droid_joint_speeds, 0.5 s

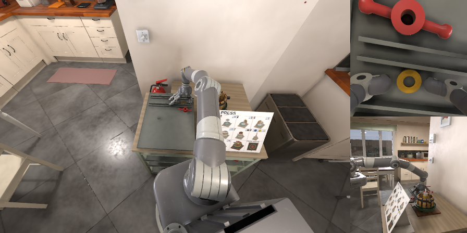R joints 30 81 29 45 -52 81 -106, 720 -205 16, -13 11 -99, 28 96 7, 43, tips 0 -36 158, 30 120 161, 0 31 160, -30 121 160. Torso joints 828. Base. Camera 7 132 907, 55 -20 -81, -34 -94 0

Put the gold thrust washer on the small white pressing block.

[0.00, 0.00, 0.00, 0.01, 0.00, -0.01, 0.01, 0.80, 0.000, 0.014, -0.002, 0.000, 0.000, 0.000, 0.000, -0.013, -0.001, 0.000, 0.000, 0.000, 0.000, 0.000, 0.000, 0.000]
